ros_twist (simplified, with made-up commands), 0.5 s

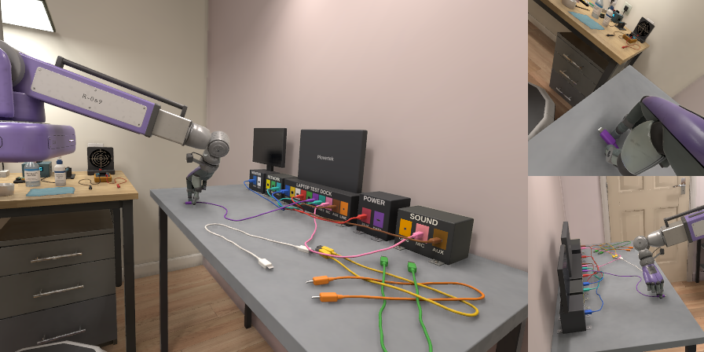R 510 81 14, -9 -6 -99, -32 95 -3, 0, tips 15 39 121, 16 66 123, 7 33 75, -8 29 66, -17 31 57. Base. Camera 405 -894 248, 35 93 -14, 94 -34 5

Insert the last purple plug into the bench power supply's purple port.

twist: {linear: {x: -0.007, y: 0.004, z: -0.005}, angular: {x: 0.01, y: 0.00, z: -0.34}}
gripper: {position: 0.000}
thumb: {thumb_x: 0.002, thumb_y: 0.002, thumb_z: -0.001}
index: {index_x: 0.000, index_y: -0.004, index_z: -0.001}
middle: {middle_x: -0.002, middle_y: 0.006, middle_z: 0.020}
ring: {ring_x: -0.002, ring_y: 0.004, ring_z: 0.022}
little: {little_x: -0.003, little_y: 0.002, little_z: 0.025}
cmd_vel: {linear: {x: 0.000, y: 0.000}, angular: {z: 0.000}}
